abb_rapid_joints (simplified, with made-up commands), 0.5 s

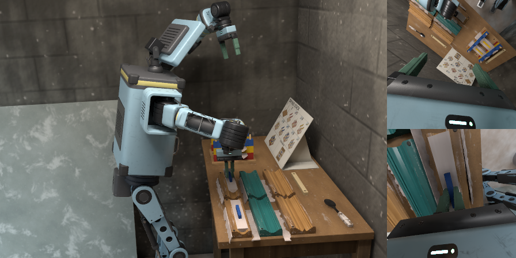R joints 91 57 -106 133 69 -85 3, 294 -260 70, -3 -15 -99, -97 24 0, 12. L joints 142 -1 -74 61 118 -103 83, 383 -82 589, 14 -25 -96, -13 96 -26, 110. Torso joints 501. Base. Camera -308 -1871 877, 25 91 -32, 96 -28 -5
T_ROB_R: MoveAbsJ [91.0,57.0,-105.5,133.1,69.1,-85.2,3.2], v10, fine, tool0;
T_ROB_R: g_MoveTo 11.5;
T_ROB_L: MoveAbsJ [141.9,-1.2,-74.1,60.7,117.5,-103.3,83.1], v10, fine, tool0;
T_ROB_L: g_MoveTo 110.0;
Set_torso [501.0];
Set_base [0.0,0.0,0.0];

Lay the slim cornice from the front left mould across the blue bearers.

T_ROB_R: MoveAbsJ [98.7,44.7,-98.5,130.9,83.1,-91.9,10.7], v200, fine, tool0;
T_ROB_R: g_MoveTo 0.0;
T_ROB_L: MoveAbsJ [141.8,-1.2,-74.1,60.7,117.5,-103.2,83.1], v10, fine, tool0;
